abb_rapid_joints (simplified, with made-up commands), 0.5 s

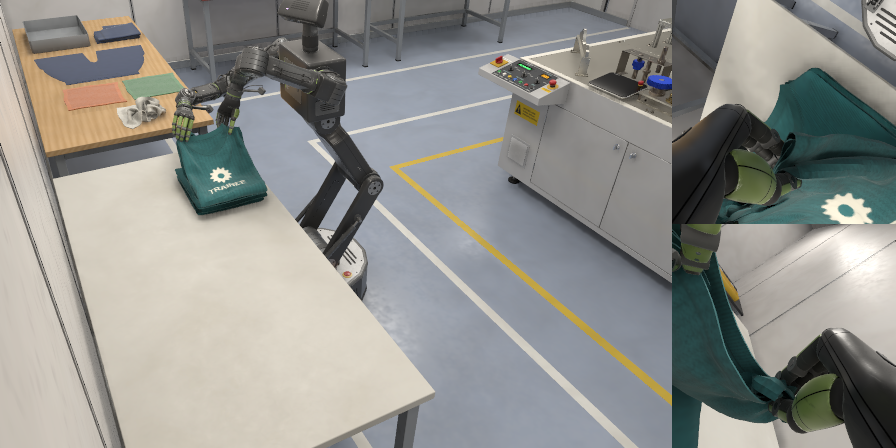R joints 45 35 -46 91 -69 40 104, 548 -33 208, 42 57 -70, -1 78 63, 2, tips 14 35 125, 22 52 126, 3 51 128, -13 47 122, -28 49 109. L joints 118 -1 -115 111 88 -64 7, 372 -24 202, 42 58 -70, -2 78 63, 2, tips 15 -35 126, 22 -54 126, 4 -51 126, -13 -47 121, -28 -49 109. Torso joints 458. Base. Camera 993 2036 1274, -39 -72 -58, -89 46 2
T_ROB_R: MoveAbsJ [45.1,35.4,-45.8,90.9,-69.1,39.9,103.6], v10, fine, tool0;
T_ROB_R: g_MoveTo 1.7;
T_ROB_R: Set_thumb [13.8,35.1,124.8];
T_ROB_R: Set_index [21.9,52.2,126.2];
T_ROB_R: Set_middle [2.8,51.3,127.7];
T_ROB_R: Set_ring [-12.8,47.1,122.0];
T_ROB_R: Set_little [-27.6,48.7,109.2];
T_ROB_L: MoveAbsJ [117.8,-0.9,-114.5,111.0,87.9,-64.1,6.7], v10, fine, tool0;
T_ROB_L: g_MoveTo 2.3;
T_ROB_L: Set_thumb [15.5,-35.1,125.8];
T_ROB_L: Set_index [21.6,-53.8,126.1];
T_ROB_L: Set_middle [3.7,-51.0,126.2];
T_ROB_L: Set_ring [-12.6,-47.2,121.5];
T_ROB_L: Set_little [-27.9,-49.3,109.4];
Set_torso [457.6];
Set_base [0.0,0.0,0.0];

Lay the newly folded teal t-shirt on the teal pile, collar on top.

T_ROB_R: MoveAbsJ [42.2,36.5,-42.0,89.4,-64.3,43.1,97.8], v50, fine, tool0;
T_ROB_R: g_MoveTo 0.0;
T_ROB_R: Set_thumb [17.3,59.9,115.4];
T_ROB_R: Set_index [19.2,37.1,120.0];
T_ROB_R: Set_middle [4.9,41.3,122.3];
T_ROB_R: Set_little [-27.5,48.7,109.2];
T_ROB_L: MoveAbsJ [112.0,-4.2,-110.3,105.5,86.9,-71.4,4.9], v50, fine, tool0;
T_ROB_L: g_MoveTo 0.0;
T_ROB_L: Set_thumb [16.9,-58.6,117.6];
T_ROB_L: Set_index [20.4,-42.4,122.0];
T_ROB_L: Set_middle [4.0,-44.3,123.4];
T_ROB_L: Set_ring [-12.4,-46.4,121.1];
T_ROB_L: Set_little [-27.9,-49.2,109.4];
Set_torso [458.6];
